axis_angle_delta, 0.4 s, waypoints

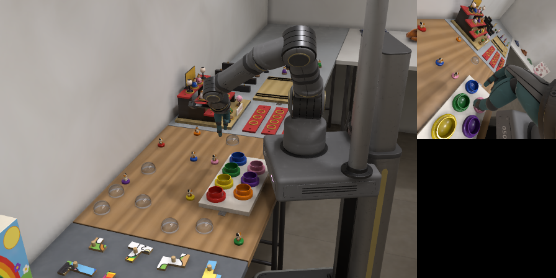R 308 -113 192, 0 0 -100, -40 -92 0, 23, tips 13 13 105, 13 63 105, 5 36 62. Base. Camera 398 1363 936, -2 -89 -46, -100 4 -3

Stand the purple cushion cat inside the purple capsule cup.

position: 5.6 -0.1 2.4; rotation: 0.00 -0.01 1.00 20.5; gripper: 2.0; thumb: 0.0 0.4 0.0; index: 0.0 -0.3 0.0; middle: 0.0 0.1 0.0
base: 0.0 0.0 0.0
